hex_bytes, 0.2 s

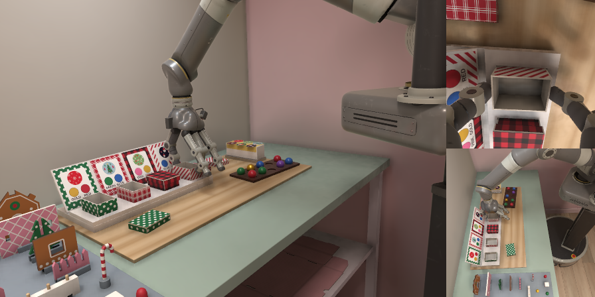R -125 298 1039, 0 100 0, 76 0 -65, 74, tips 0 -50 176, 30 108 169, 0 47 178, -30 110 169. Base. Camera 371, -1 24 97, 100 5 0

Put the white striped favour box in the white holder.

7FE80273F8008008007AA8007DD801800800800800827801800800800800800800
